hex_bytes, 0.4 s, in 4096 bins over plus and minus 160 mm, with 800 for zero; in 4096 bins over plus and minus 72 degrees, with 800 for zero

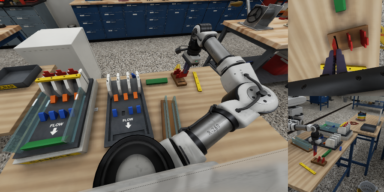R 269 390 519, -1 100 1, -17 -1 98, 4. Base. Head -10 52. Camera 509, 0 78 62, 100 0 0

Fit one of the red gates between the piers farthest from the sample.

B9D8444B1800800800FFF800800800800800
